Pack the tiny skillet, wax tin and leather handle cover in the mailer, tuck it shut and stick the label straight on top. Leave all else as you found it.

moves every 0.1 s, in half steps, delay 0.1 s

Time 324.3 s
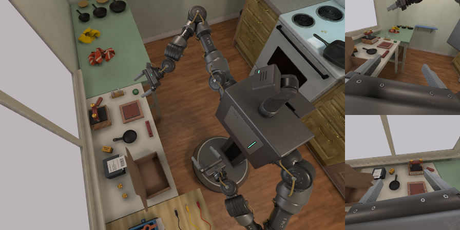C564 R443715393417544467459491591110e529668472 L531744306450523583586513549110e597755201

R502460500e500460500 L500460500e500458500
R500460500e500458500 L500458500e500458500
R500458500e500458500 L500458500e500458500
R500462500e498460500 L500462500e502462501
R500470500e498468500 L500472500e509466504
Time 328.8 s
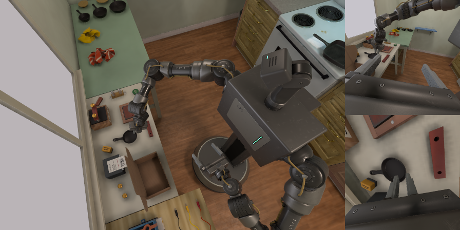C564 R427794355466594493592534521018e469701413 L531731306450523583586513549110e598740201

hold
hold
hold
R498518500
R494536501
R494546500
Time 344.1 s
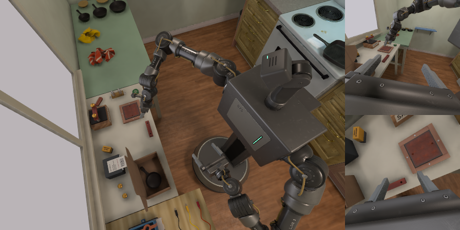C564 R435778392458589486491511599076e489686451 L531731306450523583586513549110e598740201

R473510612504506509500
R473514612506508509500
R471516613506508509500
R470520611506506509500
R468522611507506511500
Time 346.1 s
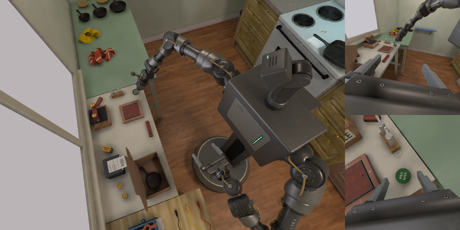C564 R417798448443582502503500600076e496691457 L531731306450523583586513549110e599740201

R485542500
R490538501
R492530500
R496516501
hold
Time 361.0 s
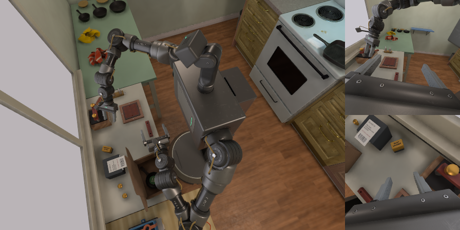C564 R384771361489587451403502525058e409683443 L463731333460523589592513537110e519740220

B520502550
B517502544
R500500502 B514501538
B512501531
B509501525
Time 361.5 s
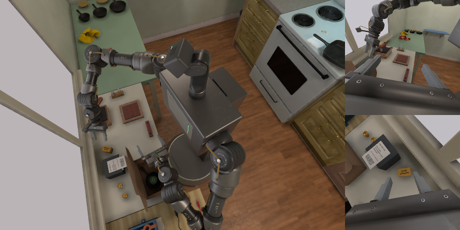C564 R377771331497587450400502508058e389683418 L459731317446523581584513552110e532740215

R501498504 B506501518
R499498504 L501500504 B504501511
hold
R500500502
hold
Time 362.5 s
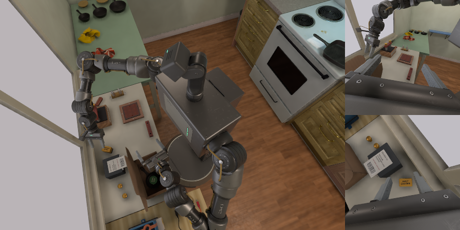C564 R376771323500587450400502504058e385683413 L459731313443523578582513556110e535740214

R492494527500504500500 B500500500
R485488553502508500500
R477484580502510500500
R473482596502512501500
R467480607504514501500
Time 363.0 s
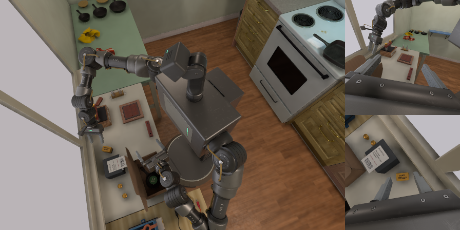C564 R372769335497587451400501509058e389681426 L459731313443523578582513556110e535740214

R469482607504514499500
R469482605504512499500
R469484607504512499500e540486575
R469488607504512501500e542488568
R470490609502510501500
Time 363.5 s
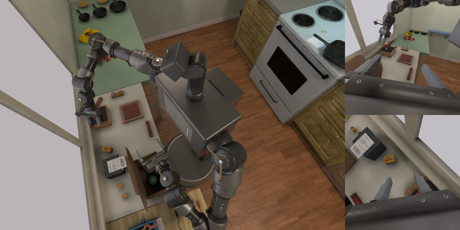C564 R365764361492589454402501520058e397678443 L459731313443523578582513556110e535740214

R470494609502510500500
R470496609502508500500
R470502609502508500500
R469508607502506500500
R469518607504506499500
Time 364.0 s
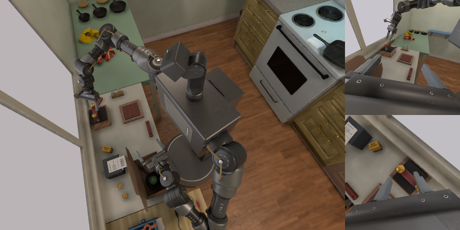C564 R356763393487589457404501529058e411679461 L459731313443523578582513556110e535740214

R470528602502504501500
R469542597502504501500
R469556590
R469568580
R471578571500502500500
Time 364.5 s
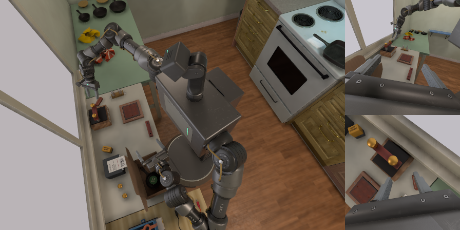C564 R349772416486590458405500532058e413681463 L459731313442523578582513556110e535740214

R474586558e466526463
R478586543
R485568522
R493548506
R498524499
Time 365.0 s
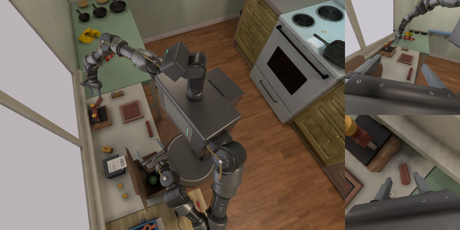C564 R343792430486590458405501532058e405689454 L459731313443523578582513556110e535740214

R500510498
R500504500
hold
hold
hold
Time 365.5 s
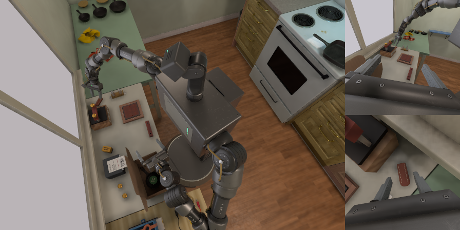C564 R343796430486590458405500533058e404692452 L459731313443523578582513556110e535740214

hold
hold
R499516496
R498534492
R498544490
R498542492
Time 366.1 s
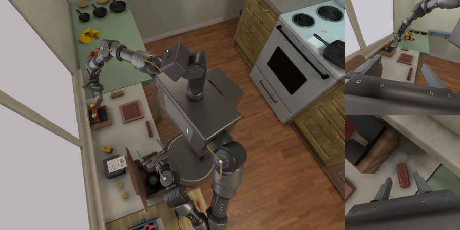C564 R343801429486590458405500533058e403694450 L459731313443523578582513556110e535740214

R498536492
R499528494
R499516496
hold
hold
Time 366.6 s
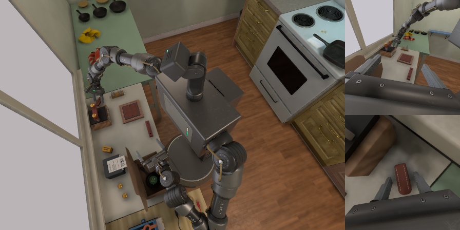C564 R342808427486590458405500533058e402701445 L459731313443523578582513556110e535740214

R500498500500500500470
hold
hold
hold
hold
hold
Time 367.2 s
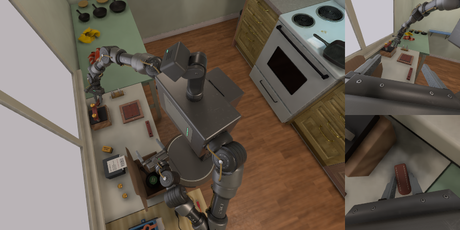C564 R342808427486590458405500533033e402701445 L459731313443523578582513556110e535740214

R502496500
R504476501500500500492
R509454502
R517440504
R527432508
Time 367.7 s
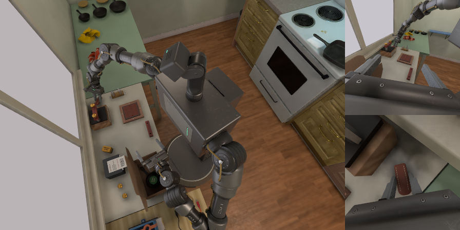C564 R343803427486590458406500533031e403697448 L459731313443523578582513556110e535740214

R544422510500500500500
R559414512
R564414515500500500505
R562420515
R546438511
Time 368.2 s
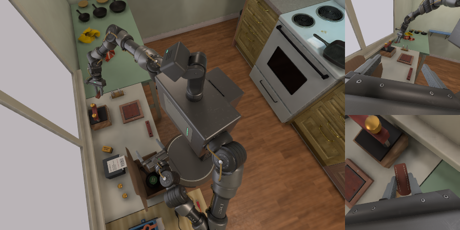C564 R356781430485590459406499533031e421682469 L459731313443523579582513556110e535740214

R528460505
R513480501
R506492500
hold
hold
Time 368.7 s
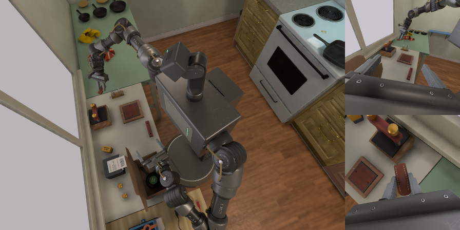C564 R362773432486590459406500533031e427681473 L459731313443523578582513556110e535740214

hold
B499500498
B497500493
B495500486
B492500478
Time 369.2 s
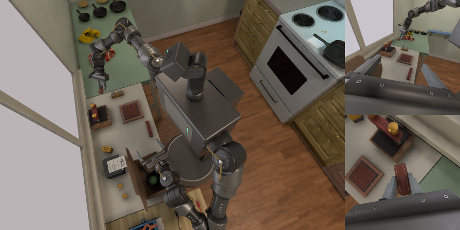C564 R363773433485590459406500534031e428681474 L459731313443523579582513555110e535740214

R503498503 B489500470
B486500463
R503498503 B483501457
L500500502 B480501451
B478501445
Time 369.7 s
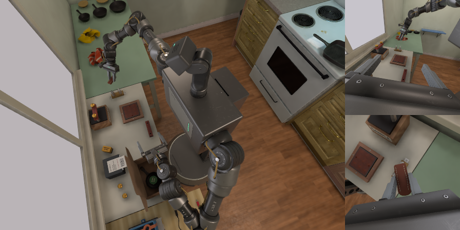C564 R383773460480590461412500547031e458681493 L461731327455523586589513543110e520740219

B477501439
R502500501 B475502434
B473502429
B471502426
L504498501 B470502423
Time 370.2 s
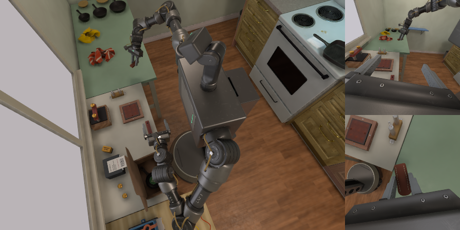C564 R422773494472590467424500565031e497681509 L468731348475523594597513523110e504740229

R502498500 B469502419
B469502418
B468503417
B468503416
B468503417
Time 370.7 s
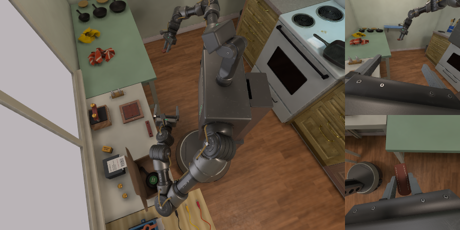C564 R485773527463590477447500585031e562681518 L487731373504523597599513493110e485740248

B469503419
B469503420
B470503423
B471502427
B473502430
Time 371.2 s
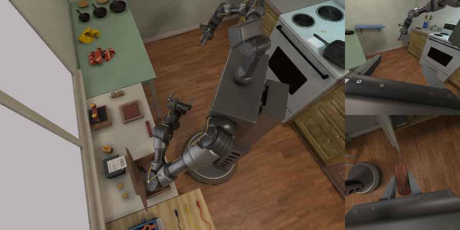C564 R564773538457590490478500598031e639681503 L514731393536523590591513460110e470740278

B474502433
B476502436
B478502444
R498498499 L498500499 B481502450
B483502455
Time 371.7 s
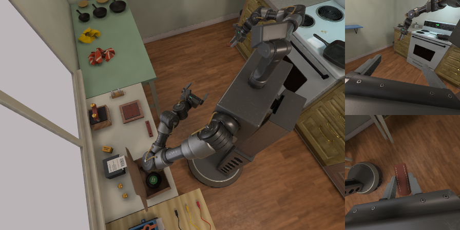C564 R615773531456590500499500600031e675681484 L535731400555523580580513442110e467740296

B486501462
R496500501 B489501470
B491501476
B494501483
R496500501 L498500499 B497501491
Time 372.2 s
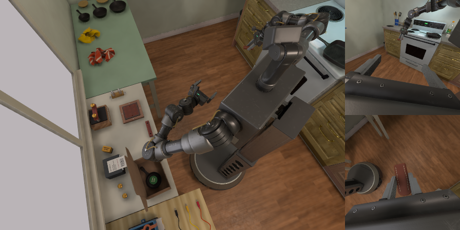C564 R645773521456590506513500599031e700681466 L549731403565523572572513431110e467740308

B500501498
B500501506
B500501514
B499501524
R500498498 B498501534
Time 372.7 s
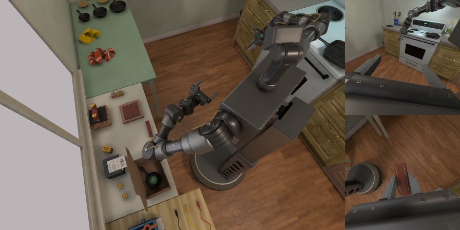C564 R643773522457590505512500599031e698681468 L548731402564523573572513432110e468740305

R498498499 B498501542
L497500497 B498501549
R496500501 B497501555
B497501561
R500500498 B497501569
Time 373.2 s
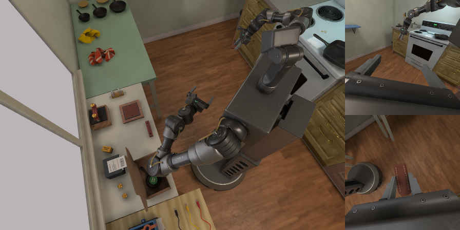C564 R610773527456590497493500600031e670681485 L538731391550523584584513447110e479740278

B496501572
B495501577
R500498498 B496501580
B496501583
B495501586
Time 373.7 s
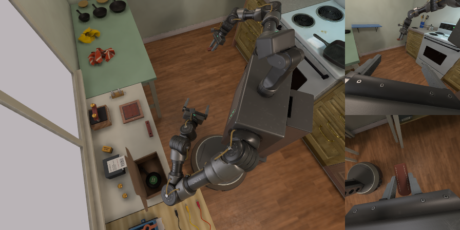C564 R565773523458590487469500595031e638681496 L529731373528523593594513469110e497740253

B495501585
B495501587
B495501586
B495501583
R500500500 B495501579
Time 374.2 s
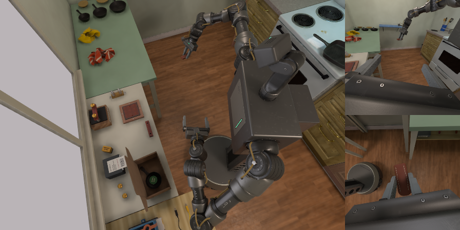C564 R512773502465590474441500581031e589681500 L524731350498523597599513499110e531740225

B495501575
B495501573
B496502568
B496502560
B496502552
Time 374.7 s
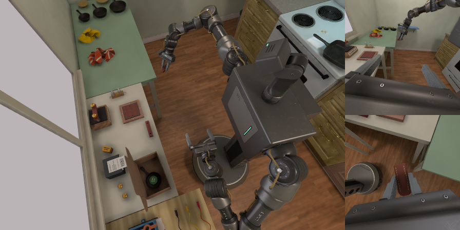C564 R473773472473590466422500562031e548681491 L526731328471523593596513526110e566740210

B496502545
R503500503 B497502539
L500500502 B498502531
B498502522
R500500502 B499502512
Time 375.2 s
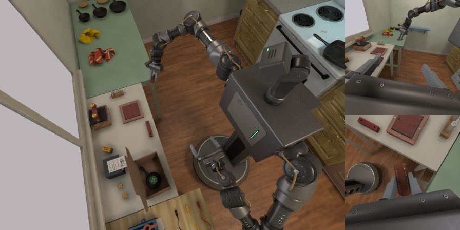C564 R454773449479590462412500548031e524681479 L530731316456523587590513542110e590740206

hold
hold
R501500496 B500500500
R501502473500498500500
R503504446500496500500
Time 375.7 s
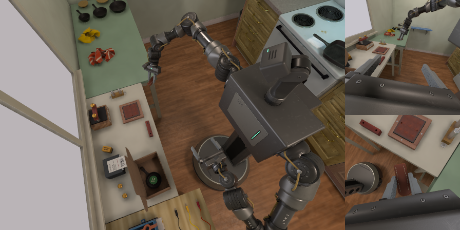C564 R452773446479590461411500547031e522681478 L531731315455523586589513543110e592740206

R505504416500494500500
R507502397500492500500
R507502389500490500500
R509502388500490500500
R509502388500490500500
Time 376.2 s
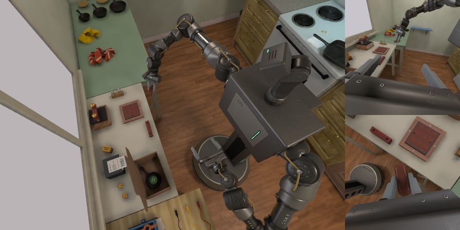C564 R453774425482590460409500541031e516681475 L531731315455523586589513543110e592740206

R508500386498490500500
R507500389498490500500
R507500389500490500500e436500450
R507500389500490500500e431500441
R506498387500490500500e435500438
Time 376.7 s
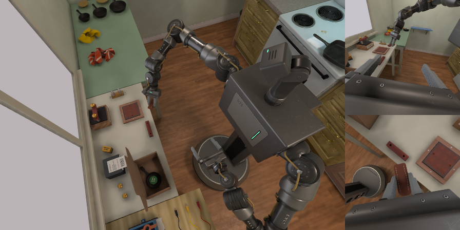C564 R455774392486590459405500532031e498682462 L531731315455523586589513543110e592740206

R508500386500490500500e435502432
R508500386500490500500
R507502389500490500500
R507502389500490500500
R507502389498492500500
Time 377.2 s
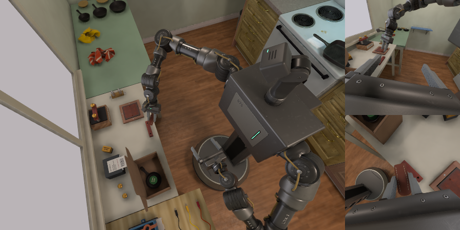C564 R457775363490590458403500523031e481684442 L531731315455523586589513543110e592740206

R509502388498490500500
R509504388500490500500e456502400
R507506389500490500500
R507506389500490500500
R509508390500490500500
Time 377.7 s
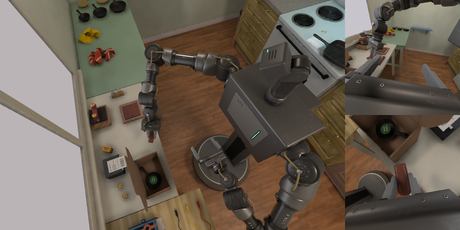C564 R458776336493590457401500515031e471685421 L531731315455523586589513543110e592740206

R507510391500492500500
R507514389498490500500
R507518391498490500500
R507522391500490502500
R508528393500490502500
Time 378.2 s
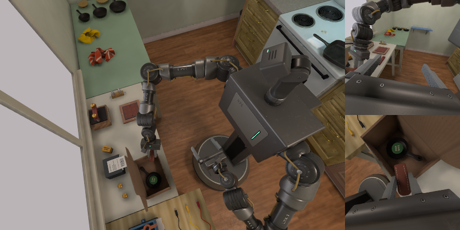C564 R460780304498590456400501506031e468691387 L531731315455523586589513543110e592740206

R508536395500492500500
R506546403498492500500
R504554412498492500500
R504562435
R502560460500496502500
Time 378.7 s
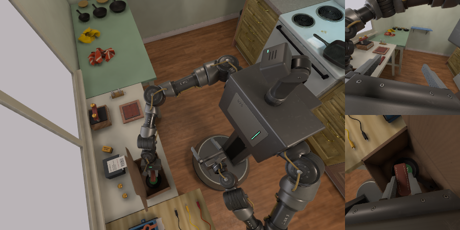C564 R461790280502590456400501498031e473699365 L531731315455523586589513543110e592740206

R500552484
R497538497500500500513
R499522502
hold
hold
